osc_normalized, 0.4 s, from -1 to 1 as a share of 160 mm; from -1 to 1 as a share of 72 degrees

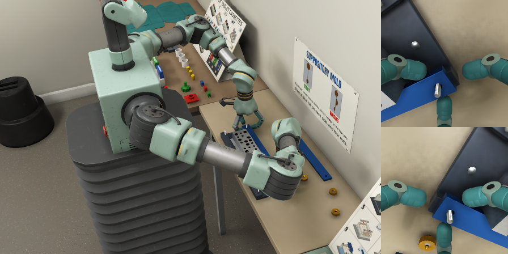R 463 -180 22, 0 1 -100, 1 100 1, 42, tips 0 -29 132, 25 14 133, -25 14 132. L 462 166 22, 0 -1 -100, 0 100 -1, 42, tips 0 29 133, 26 -14 132, -25 -15 132. Base. Camera -49 -1193 1164, 16 78 -61, 96 -28 -10

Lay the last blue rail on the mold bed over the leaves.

[-0.003, 0.001, 0.159, 0.000, 0.000, 0.000, 0.21, 0.000, -0.037, 0.038, 0.068, 0.036, 0.070, -0.059, 0.035, 0.069, 0.001, 0.000, 0.156, 0.000, 0.000, 0.000, 0.20, 0.000, 0.046, 0.034, 0.060, -0.035, 0.067, -0.070, -0.039, 0.071, 0.000, 0.000, 0.000]
